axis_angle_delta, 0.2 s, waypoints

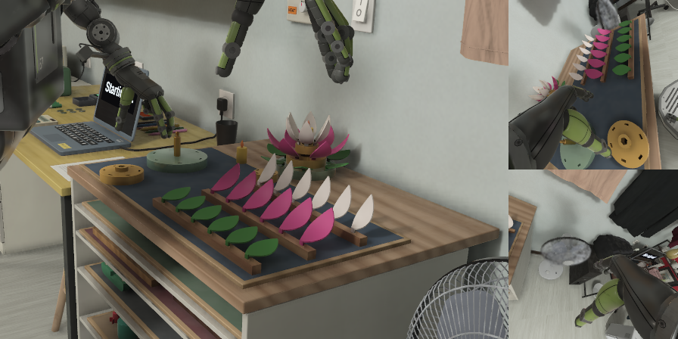R 421 -379 387, 0 0 -100, 100 0 0, 96, tips 15 -12 123, 21 106 124, 4 106 125, -13 107 122, -28 104 102. L 214 386 127, -1 0 -100, -90 43 0, 96, tips 15 12 123, 23 -106 124, 6 -106 125, -10 -40 66, -21 -39 60. Base. Camera 334 -1086 493, 9 95 -29, 100 -8 4

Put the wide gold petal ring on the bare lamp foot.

right position: 0.0 0.0 0.0; rotation: -0.89 0.36 -0.26 0.1
left position: -4.3 0.9 -3.5; rotation: -0.04 -0.08 -1.00 4.0; thumb: 0.0 0.0 0.0; index: -0.1 0.0 0.0; middle: 0.0 0.0 0.0; ring: 0.0 0.0 0.1; little: 0.0 0.0 0.0
base: 0.1 0.0 0.0
